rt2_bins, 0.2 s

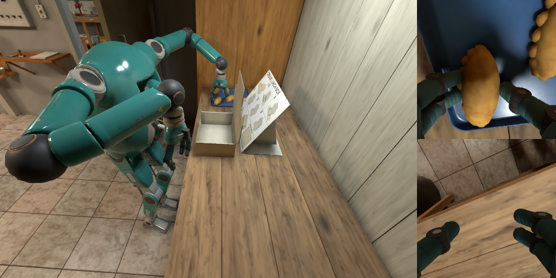R 348 -288 154, 0 0 -100, 17 99 0, 58, tips 0 -38 145, 12 37 147, -12 37 147. L 354 435 24, -1 1 -100, 100 -4 -1, 37, tips 0 22 145, 12 -32 146, -12 -34 146. Base. Camera 542 -701 599, -17 76 -62, 97 23 2

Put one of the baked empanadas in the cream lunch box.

0 128 128 128 128 128 128 136 128 128 128 128 128 128 128 128 128 129 121 151 128 128 132 210 128 128 128 128 128 128 128 128 128 128 128 128
